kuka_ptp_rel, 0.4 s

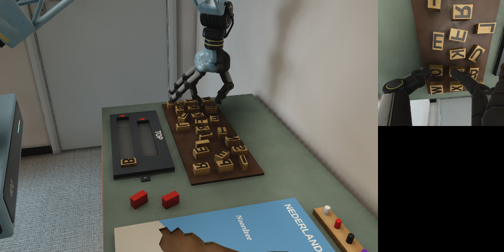R joints -16 54 24 81 -23 52 -120, 725 404 64, -5 1 -100, -97 25 5, 43, tips 0 -34 176, 30 124 157, 0 32 178, -30 124 157. Torso joints 494. Camera 285 -516 536, 32 81 -50, 93 -37 1

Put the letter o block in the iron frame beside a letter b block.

PTP_REL {A1 -0.70, A2 2.16, A3 -0.10, A4 -3.52, A5 -0.17, A6 1.30, A7 -0.39}
GRIP(43.1)
